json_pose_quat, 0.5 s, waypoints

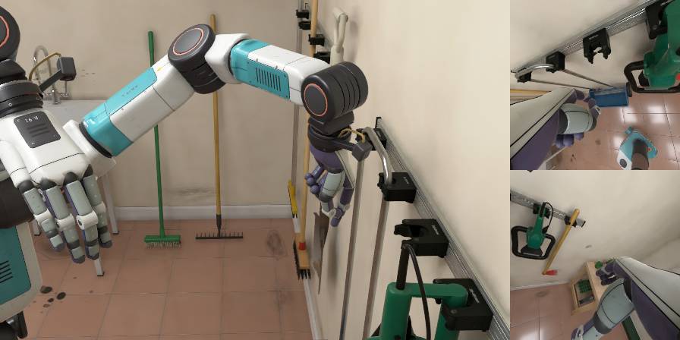R 383 53 1577, 0 0 -100, 100 0 0, 93, tips 15 -10 122, 21 103 119, 4 105 123, -13 105 119, -28 101 98. L 460 413 1450, -25 -46 -85, -9 -86 50, 0, tips 33 -78 94, 24 -106 118, 5 -29 74, -8 -26 68, -19 -28 64. Camera 873 -158 1910, -61 64 -47, 73 69 0
{"right": {"position": [0.383, 0.053, 1.577], "rotation": [0.001, -0.706, -0.708, 0.002], "gripper": 0.093, "thumb": [0.015, -0.010, 0.122], "index": [0.021, 0.103, 0.119], "middle": [0.004, 0.105, 0.123], "ring": [-0.013, 0.105, 0.119], "little": [-0.028, 0.101, 0.098]}, "left": {"position": [0.460, 0.413, 1.450], "rotation": [0.251, 0.959, -0.077, -0.109], "gripper": 0.000, "thumb": [0.033, -0.078, 0.094], "index": [0.024, -0.106, 0.118], "middle": [0.005, -0.029, 0.074], "ring": [-0.008, -0.026, 0.068], "little": [-0.019, -0.028, 0.064]}}

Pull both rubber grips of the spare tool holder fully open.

{"right": {"position": [0.379, 0.052, 1.578], "rotation": [0.000, -0.707, -0.707, 0.000]}, "left": {"position": [0.436, 0.395, 1.472], "rotation": [0.253, 0.958, -0.076, -0.111], "thumb": [0.032, -0.078, 0.094], "index": [0.028, -0.110, 0.116], "middle": [0.005, -0.029, 0.075], "little": [-0.018, -0.029, 0.065]}}
